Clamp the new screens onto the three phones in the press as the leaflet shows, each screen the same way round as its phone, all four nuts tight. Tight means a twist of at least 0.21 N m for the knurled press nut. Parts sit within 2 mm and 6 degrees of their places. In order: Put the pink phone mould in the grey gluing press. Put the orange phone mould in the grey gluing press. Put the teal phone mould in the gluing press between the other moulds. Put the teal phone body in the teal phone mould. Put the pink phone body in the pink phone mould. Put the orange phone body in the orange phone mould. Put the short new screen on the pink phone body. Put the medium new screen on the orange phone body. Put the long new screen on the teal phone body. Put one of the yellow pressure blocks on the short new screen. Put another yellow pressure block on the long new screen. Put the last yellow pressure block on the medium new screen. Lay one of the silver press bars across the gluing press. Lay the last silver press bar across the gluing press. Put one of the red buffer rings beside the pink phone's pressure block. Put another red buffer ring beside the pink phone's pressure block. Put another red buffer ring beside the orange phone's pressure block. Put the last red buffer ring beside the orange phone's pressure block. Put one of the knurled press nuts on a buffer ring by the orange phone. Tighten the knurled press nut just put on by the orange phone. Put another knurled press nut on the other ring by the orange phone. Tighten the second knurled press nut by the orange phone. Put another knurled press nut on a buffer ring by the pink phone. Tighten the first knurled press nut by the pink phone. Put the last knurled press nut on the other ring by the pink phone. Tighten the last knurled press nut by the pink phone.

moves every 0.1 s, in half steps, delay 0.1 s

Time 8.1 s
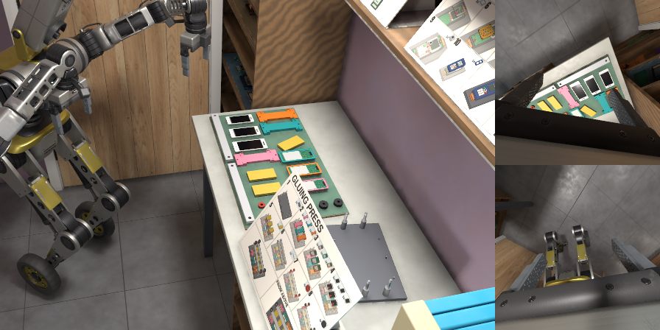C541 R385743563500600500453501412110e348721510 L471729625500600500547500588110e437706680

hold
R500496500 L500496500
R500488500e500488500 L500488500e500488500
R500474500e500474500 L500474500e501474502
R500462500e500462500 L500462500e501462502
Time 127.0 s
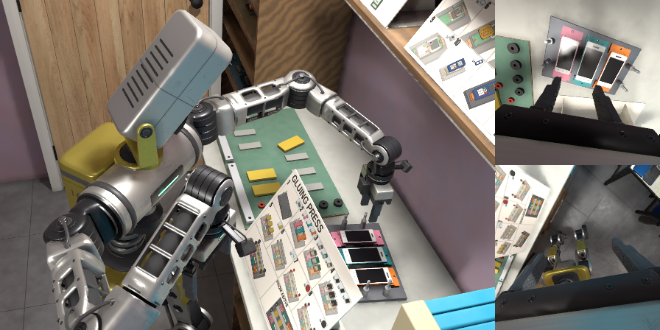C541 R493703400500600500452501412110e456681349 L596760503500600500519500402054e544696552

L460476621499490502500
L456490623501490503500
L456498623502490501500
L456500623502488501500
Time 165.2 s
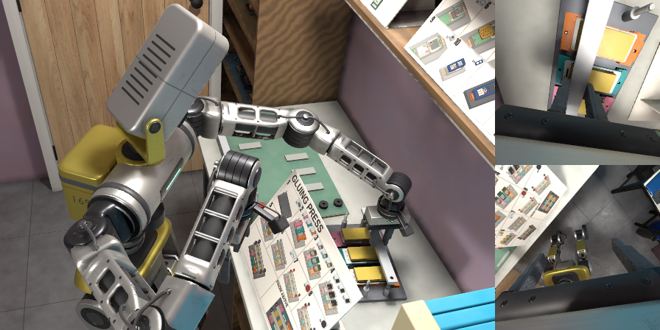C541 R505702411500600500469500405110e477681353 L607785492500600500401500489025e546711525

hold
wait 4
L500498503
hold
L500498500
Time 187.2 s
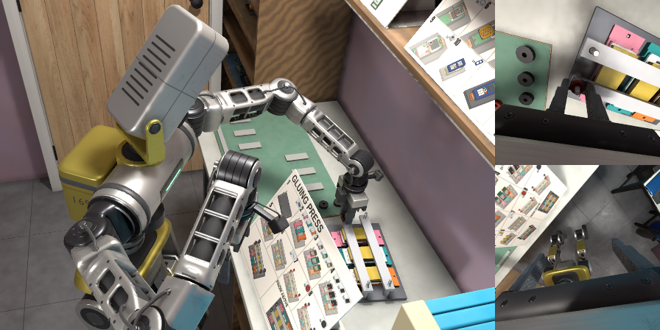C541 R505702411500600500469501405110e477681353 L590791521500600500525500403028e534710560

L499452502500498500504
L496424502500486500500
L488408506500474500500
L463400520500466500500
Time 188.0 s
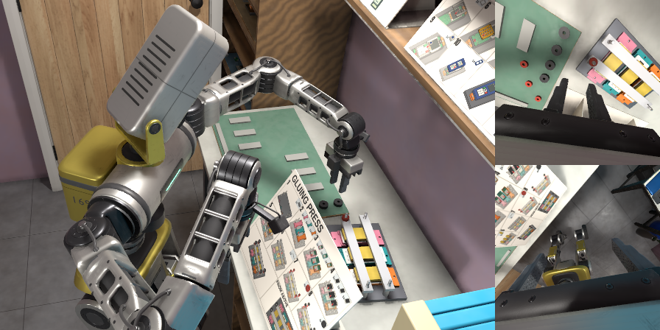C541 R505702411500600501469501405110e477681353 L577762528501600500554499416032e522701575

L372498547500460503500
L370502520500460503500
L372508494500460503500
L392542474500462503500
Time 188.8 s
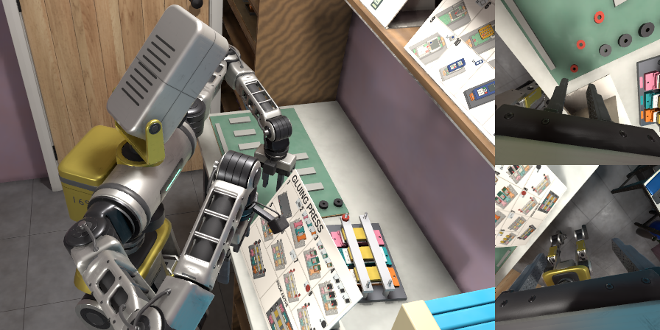C541 R505702411500600500469501405110e477681353 L532774531501600500592500460032e495702590

L494576498500462500500
L498556499500470500500
L500540500500480500500
L500522500500490500500
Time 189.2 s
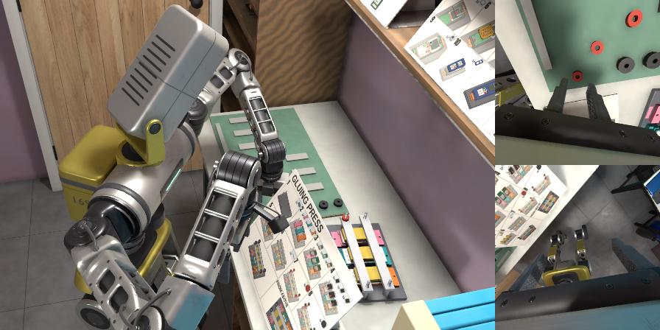C541 R505702411500600500469500405110e477681353 L530792530500600500599500486032e501705588

hold
hold
hold
L500518500
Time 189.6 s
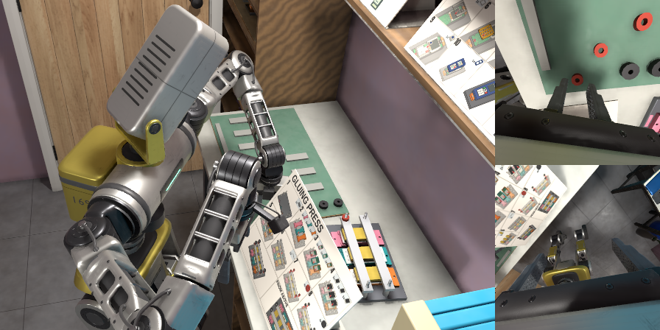C541 R505702411500600500469500405110e477681353 L530794530500600500600500490032e503705587

L500534500
L499536502
L499526502
L498514499
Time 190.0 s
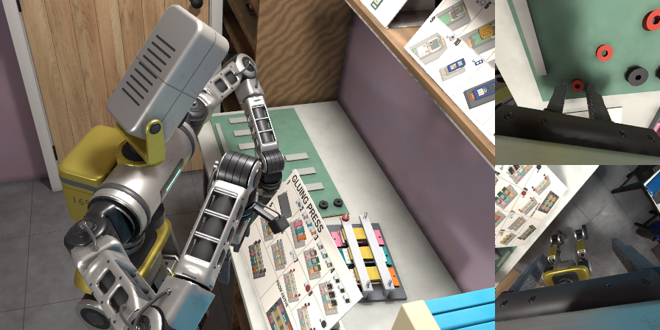C541 R505702411500600500469500405110e477681353 L530801530500600500600500490032e505707586

hold
L500500500
L500498500500500500479
hold
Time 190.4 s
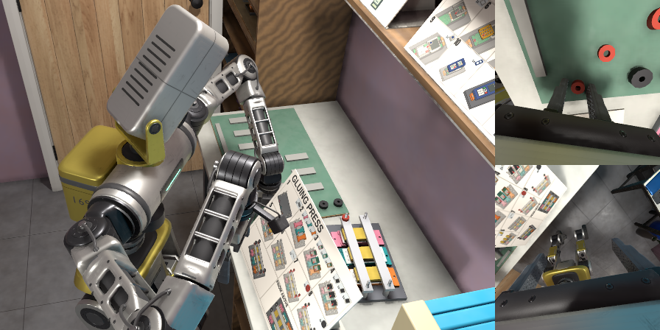C541 R505702411500600500469501405110e477681353 L530802530500600500600500490032e506707585

L500500500
hold
hold
L500500500500500500492
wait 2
L500480500
L502458501
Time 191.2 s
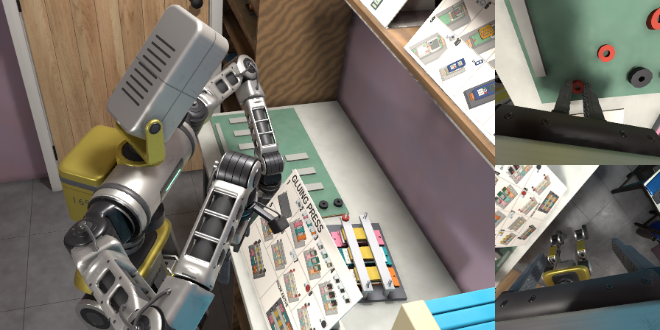C541 R505702411500600500469500405110e477681353 L530802530500600500600500490019e506707585

L503436502500508500500
L508422503500520500500
L529416514500530500500
L557420530500538500500
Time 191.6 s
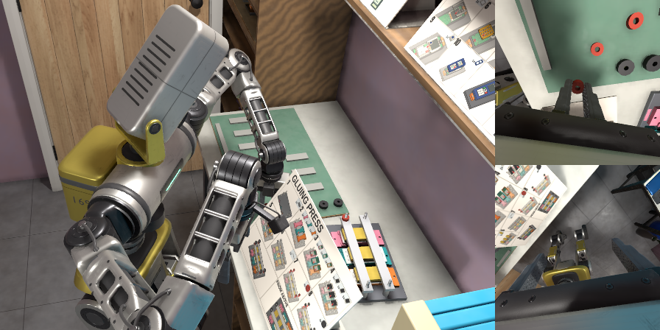C541 R505702411500600500469500405110e477681353 L531789530500600500599500484019e500704588

L586448539499540502500
L607478538500542500500
L620496520500542500500
L623500500501540498500
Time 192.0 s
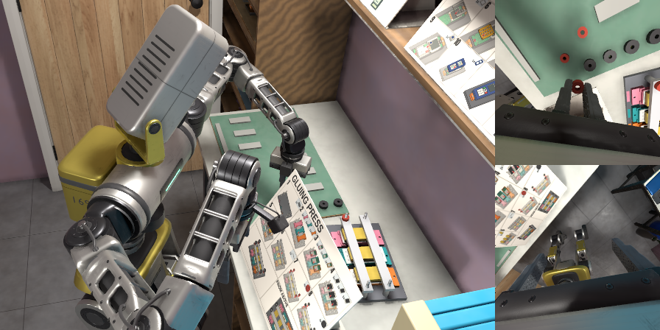C541 R505702411500600500469501405110e477681353 L548777538500600499590500456019e500703588

L623500480501540498500e591508448
L621500468501542498500
L619500462501542498500
L612504457501540498500
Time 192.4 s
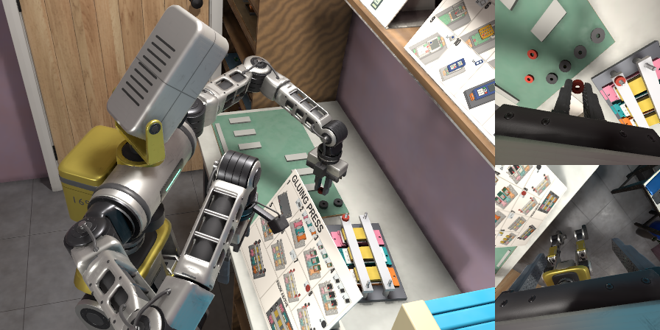C541 R505702411500600500469500405110e477681353 L574777535499600500572500431019e519705577

L601506458500540497500
L590508463500542497500
L574514471501542498500
L558520476501538498500
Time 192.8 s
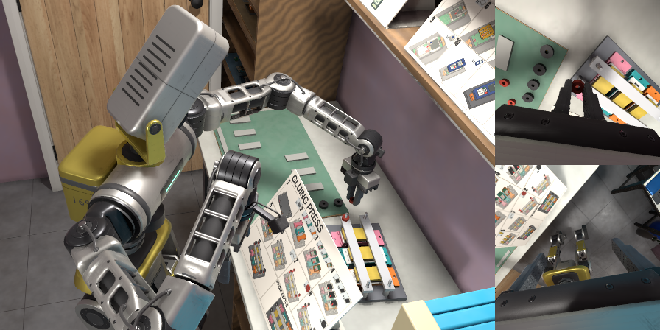C541 R505702411500600500469500405110e477681353 L596778526499600499548500412019e534708560

L536524485500530497500
L518526493500522497500
L506518499501512498500
hold
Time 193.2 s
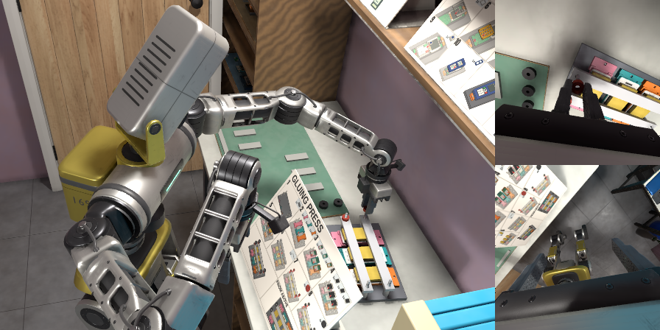C541 R505702411500600500469500405110e477681353 L604783523500600499527499404019e539711550

hold
hold
L499502502
L499504502
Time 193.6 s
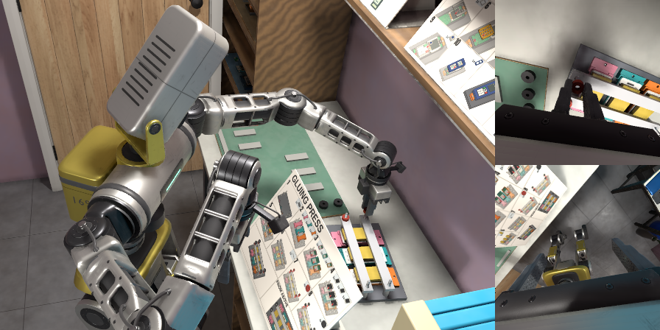C541 R505702411500600500469500405110e477681353 L604783523500600500525500403019e540711550

L500506500
L500508500
L500508500
L500508500
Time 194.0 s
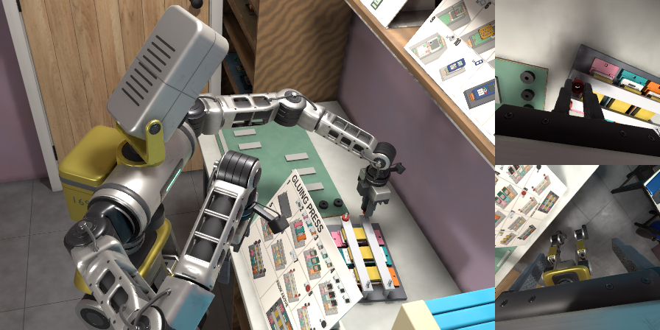C541 R505702411500600500469501405110e477681353 L604785523500600500525500403019e540712550

hold
hold
hold
L500510500
L500522500
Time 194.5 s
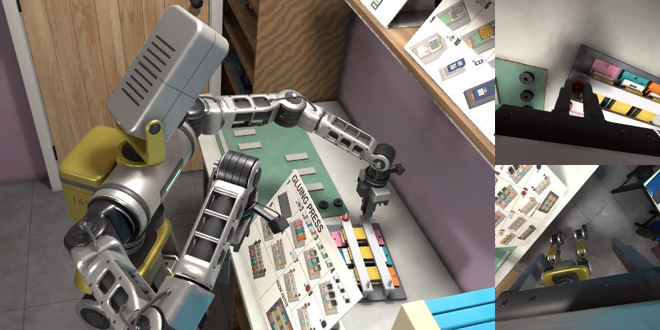C541 R505702411500600500469500405110e477681353 L604786523500600500525500403019e540712549

L500526500
L500520500500500500510
L500510500500500500509
hold
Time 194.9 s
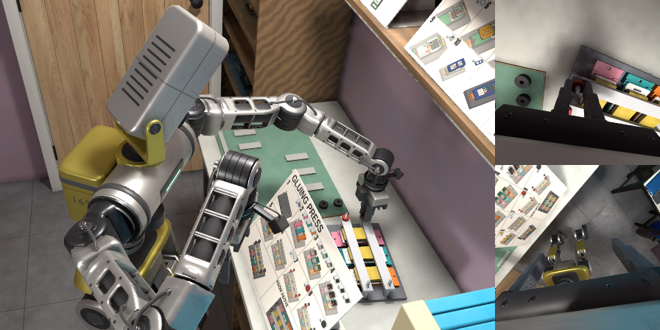C541 R505702411500600500469500405110e477681353 L604790523500600500525500403029e540715548

hold
hold
hold
L500482500
L500458500500500500504
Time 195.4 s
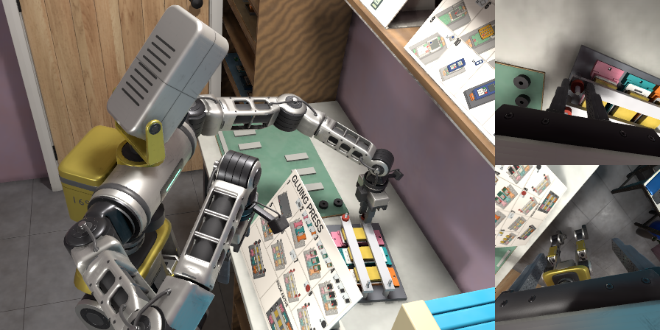C541 R505702411500600500469500405110e477681353 L604790523500600500525500403028e540715548

L497434500
L490420503
L472408511
L447404518e465452566
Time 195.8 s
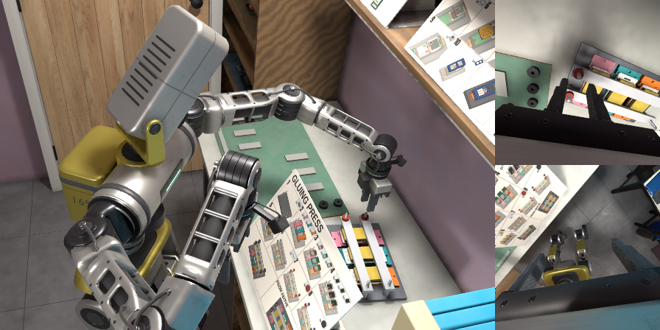C541 R505702411500600500469501405110e477681353 L603775523500600500525500403032e539709552

L421418526e449458582
L402440531
L388466536
L384482538
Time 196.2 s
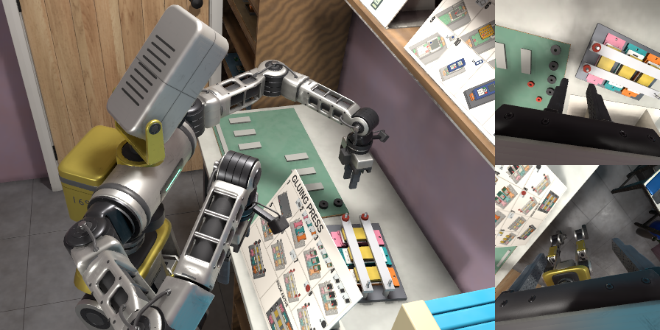C541 R505703411500600501469501405110e477681353 L585759529501600500525500403032e528701569

L381496538
L381510538
L382528537
L391546536
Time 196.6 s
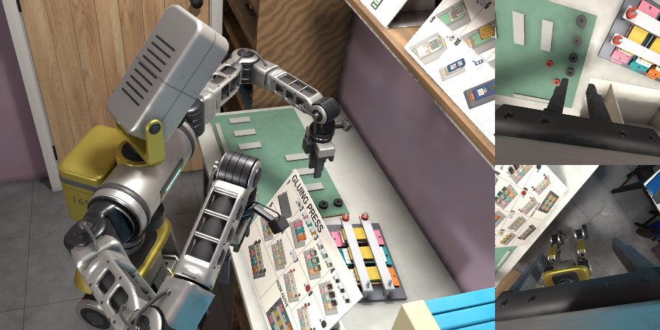C541 R505702411500600501469501405110e477681353 L560759537501600500525500403032e509701584

L406570529
L425588524
L448592516
L467588510
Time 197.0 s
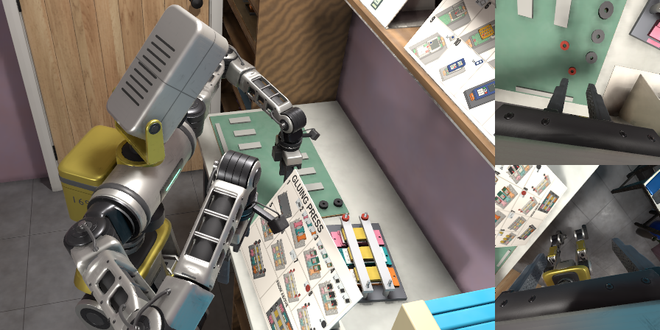C541 R505702411500600501469501405110e477681353 L541775543500600500525500403032e492701591

L482578507
L492566504
L497550500
L498534499
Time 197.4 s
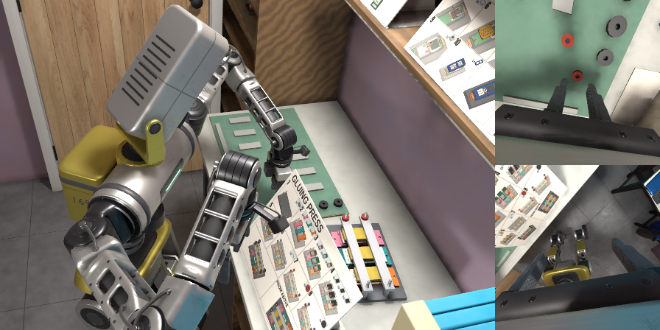C541 R505702411500600500469501405110e477681353 L538791544500600500525500403032e493702590

L500518500
hold
hold
hold
L500516500
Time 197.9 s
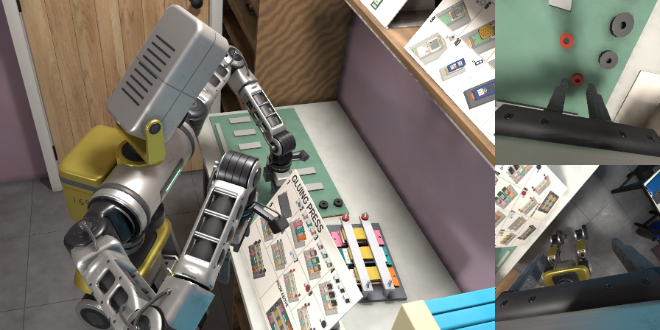C541 R505702411500600500469500405110e477681353 L538794544500600500525500403032e496703590

L500534500
L500536500
L500526500
L500514500
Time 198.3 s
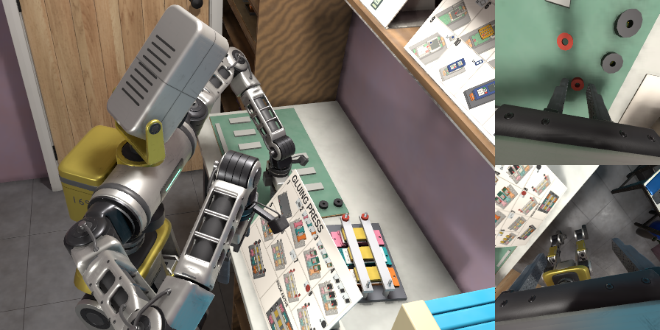C541 R505702411500600500469500405110e477681353 L538800544500600500525500403032e498704589

L500504500
hold
L500500500500500500480
L500500500
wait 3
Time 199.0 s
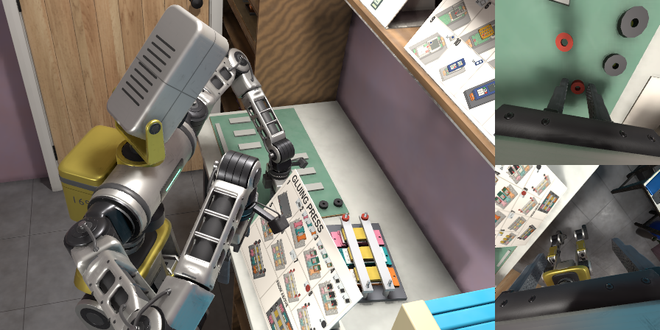C541 R505702411500600500469500405110e477681353 L538802544500600500525500403032e499704588

hold
hold
hold
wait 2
L500478500
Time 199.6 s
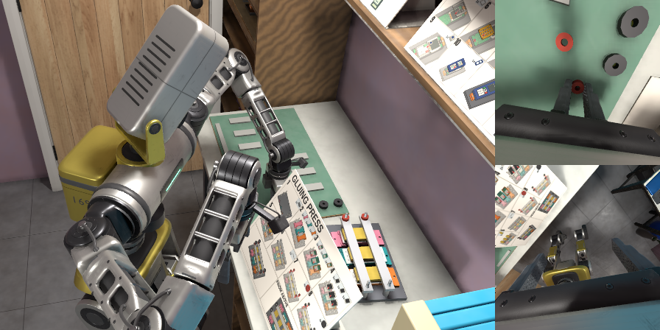C541 R505702411500600500469500405110e477681353 L538802544500600500525500403020e499704588

L501452498
L509428494500498500500
L523416490500494500500
L554420478500490500500
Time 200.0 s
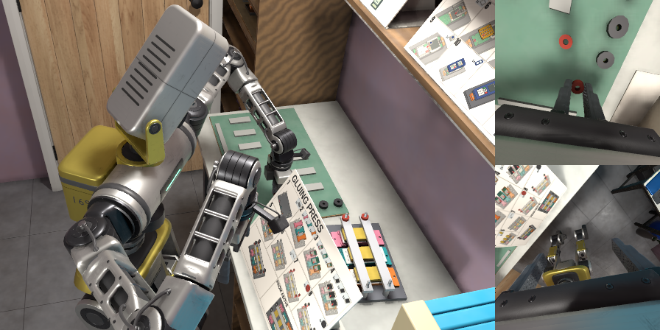C541 R505702411500600500469500405110e477681353 L539790544500600500527500404020e495702590

L584436465500488500500
L596460459500488500500e581508468
L590478460500490500500e580504463
L574490468500490500500e568500463
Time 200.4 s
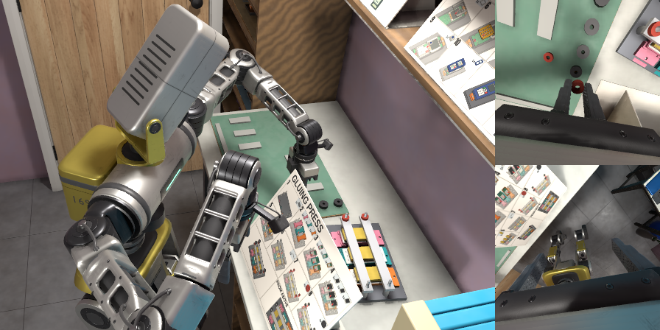C541 R505702411500600500469500405110e477681353 L556778537500600500535500406020e504703586

L556496475500490500500
L532498487
L511500496501498498500
hold
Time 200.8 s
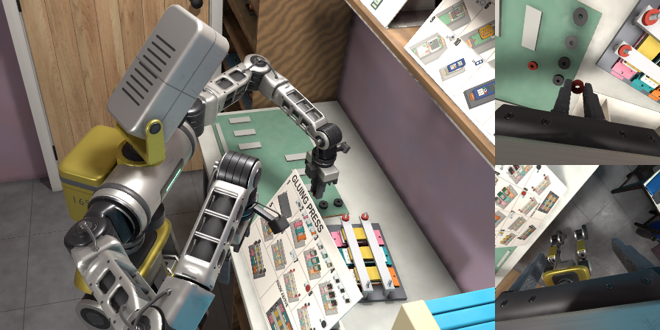C541 R505702411500600500469500405110e477681353 L567777532500600500540500408020e516703580

hold
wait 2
B500500496
B500500483
B500500466
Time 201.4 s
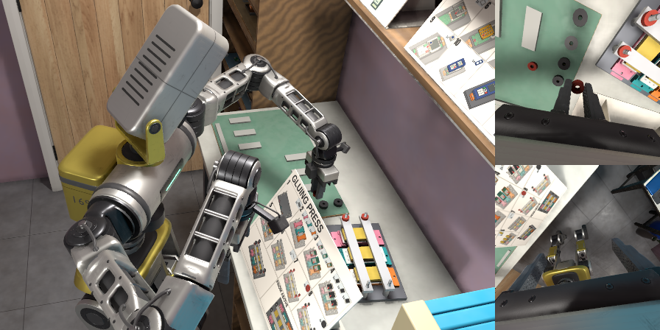C541 R505702410500600500469500405110e477681353 L567777532500600500539500408020e516703579

L500500497 B500500450
R499500497 L501500496 B500500439
R498500499 B500500435
R498500499 B500500437
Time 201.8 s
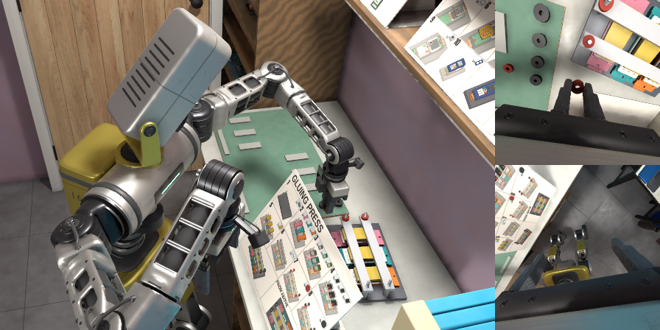C541 R496702403500600500456500410110e461681349 L574777514500600500526500404020e530703568

B500500445
B500500457
B500500474
R501500503 L501500503
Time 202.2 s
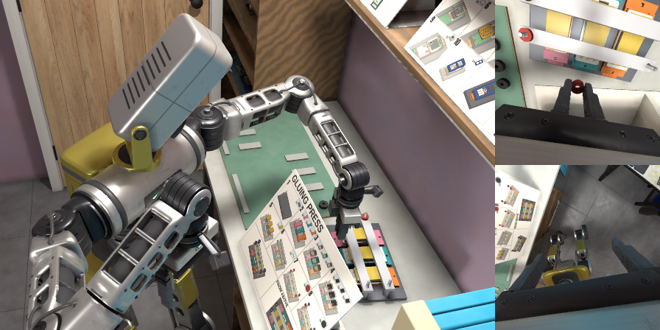C541 R484702395500600500442501419110e440681348 L580777492500600500510500401020e546703552

R503500503 L501500504
hold
hold
hold
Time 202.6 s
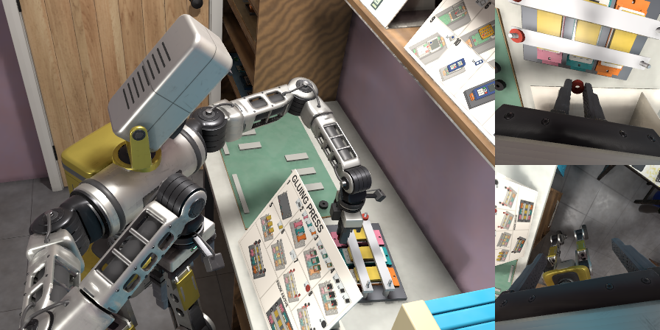C541 R483702394500600500441500420110e439681348 L580777490500600500509500400020e547703551

L511500479500496500500
L525500456500492500500
L537502434500490500500
L543502422500490500500
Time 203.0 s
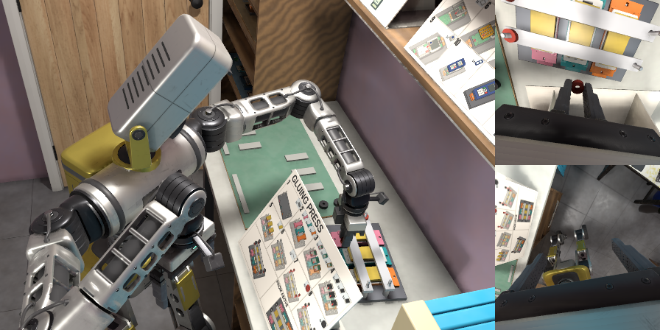C541 R483702394500600500441500420110e439681348 L582777486500600500511500401020e550704547

L544504418500490500500
L541508421501490498500
L535512432499490497500
L528516446499490497500
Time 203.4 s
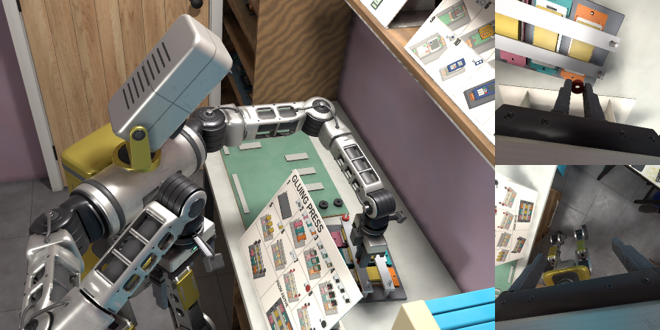C541 R483702394500600500441500420110e439681348 L592778469500600501519501402020e558706529

L519522468498492499500
L509524484500494500500
L504516495
hold
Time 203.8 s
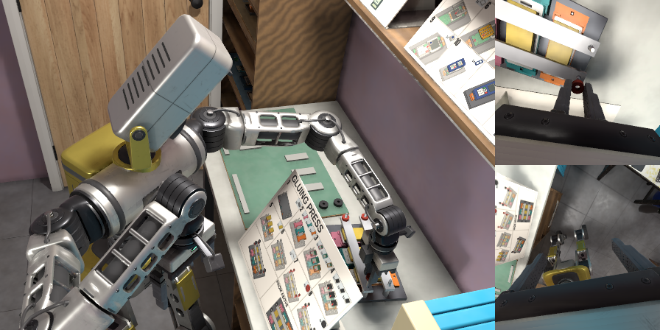C541 R483702394500600500441500420110e439681348 L596783461500600500525500403020e560709520

hold
L499500502
hold
hold
L499502502
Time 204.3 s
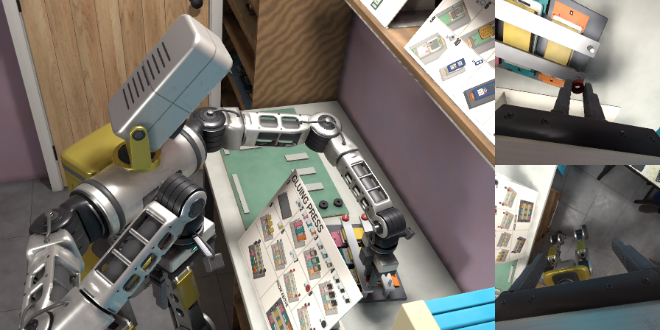C541 R483702394500600500441500420110e439681348 L596783461500600500525500403020e560709520

L499506502
L500506500
L500506500
L498506499
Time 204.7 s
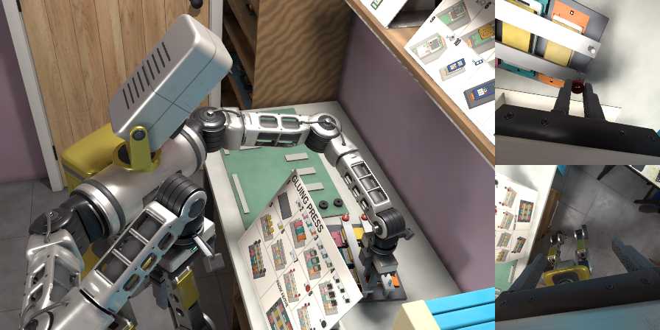C541 R483702394500600500441500420110e439681348 L596784461500600500525500403020e560709520

hold
L500502500
hold
hold
L500512500
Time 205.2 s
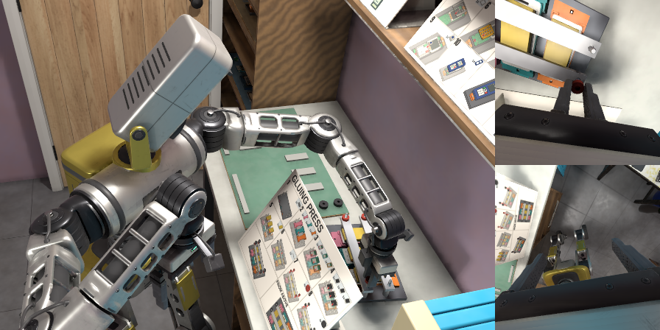C541 R483702394500600500441501420110e439681348 L596785461500600500525500403020e560710519

L500522500
L500526500
L500520500498500499510
L500512500500500500508
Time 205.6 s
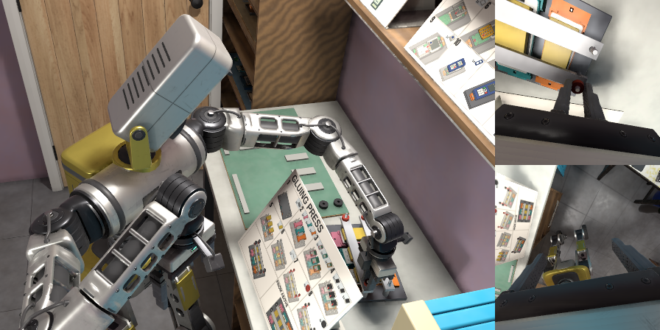C541 R483702394500600500441501420110e439681348 L596789461500600500525500403020e560711519

hold
hold
hold
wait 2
L500480500e500484506
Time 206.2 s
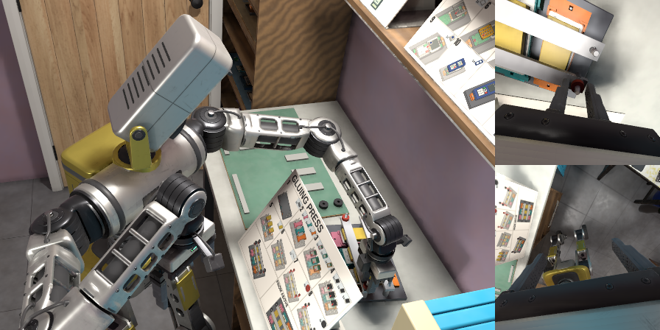C541 R483702394500600500441500420110e439681348 L596790461500600500525500403028e559712518

L500456500500500500504e501474511
L499432502e501470515
L496416507e499462523
L491400522500500500500e492460544
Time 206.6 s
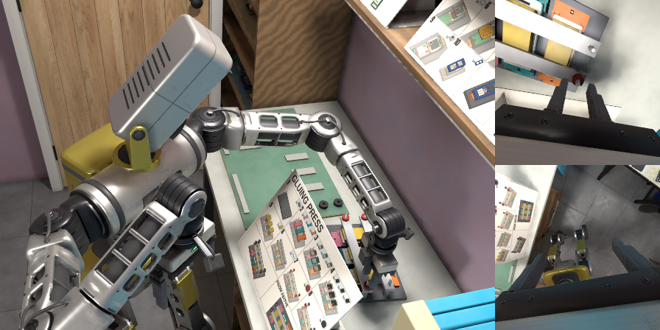C541 R483703394500600500440500420110e439681348 L596782461500600500525500403032e560708520

L480392540e489460558
Re498500499 L470404564e477466577
L461420584
L454446601
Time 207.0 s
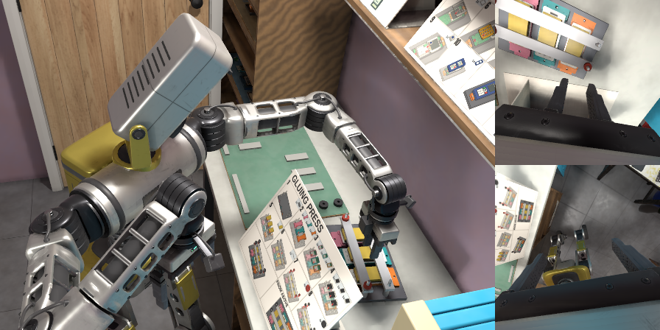C541 R483703394500600500441501420110e439681348 L592760469501600500525500403032e557699532

L449464609
L445482614
L444492616
L444500616
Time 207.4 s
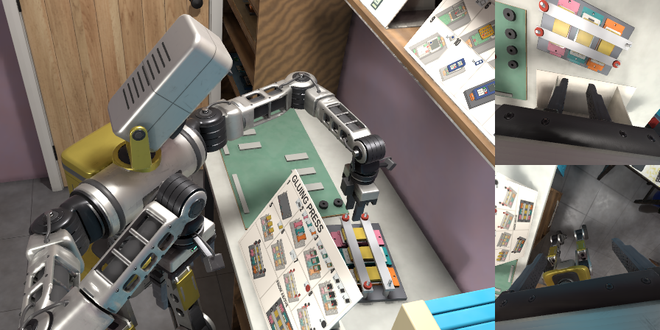C541 R483702394500600500441501420110e439681348 L581751492501600500525500403032e544699554

L444502616
L444502616
L446504617e387524561
L447512615e382526551
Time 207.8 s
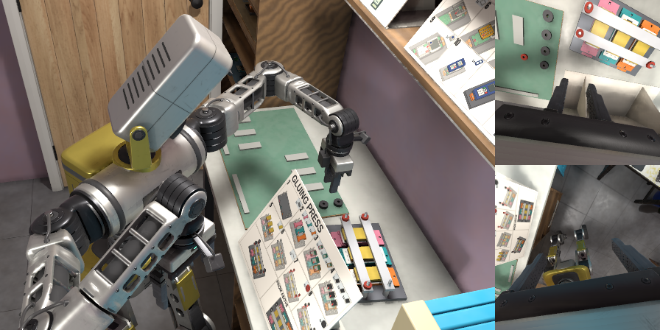C541 R483702394500600500441501420110e439681348 L569751517501600500525500403032e523702572

L448524613e385524535
L450546606e388514526
L456566595e400510515
L463586578e424508506
